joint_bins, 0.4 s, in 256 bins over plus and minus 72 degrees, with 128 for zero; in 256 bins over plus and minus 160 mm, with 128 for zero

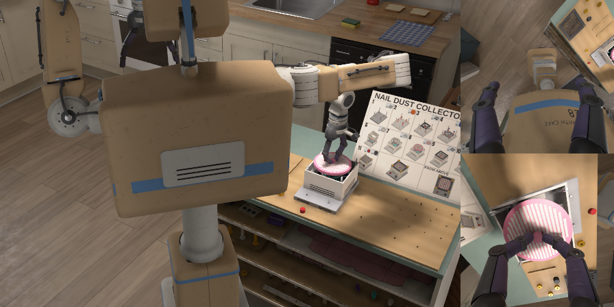R joints 76 82 -102 105 -65 -9 -3, 258 -504 138, 0 0 -100, -41 91 0, 13, tips 0 -14 146, 0 16 146. L joints 158 2 -108 93 -70 67 -89, 275 72 559, 0 0 -100, 0 -100 0, 126, tips 0 75 146, 0 -74 147. Torso joints 702. Base. Camera -1074 140 1148, 81 -17 -56, -22 -97 -2

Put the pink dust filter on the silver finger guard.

126 127 127 126 130 128 127 0 128 128 128 128 128 128 128 128 128 128 128 128 128 255 128 128 128 128 128 128 128 128 128 128
